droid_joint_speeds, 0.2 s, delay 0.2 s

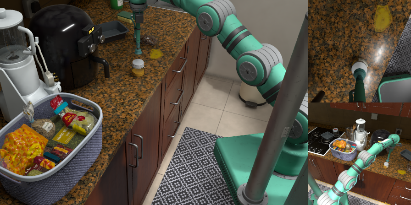R joints -31 61 -7 43 -31 100 1, 690 382 114, 0 0 -100, 0 -100 0, 40. Torso joints 590. Camera -556 563 890, 75 -16 -65, -18 -98 2

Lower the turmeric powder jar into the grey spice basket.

[0.00, -0.01, 0.08, 0.10, 0.09, -0.21, 0.09, 1.00, 0.000]
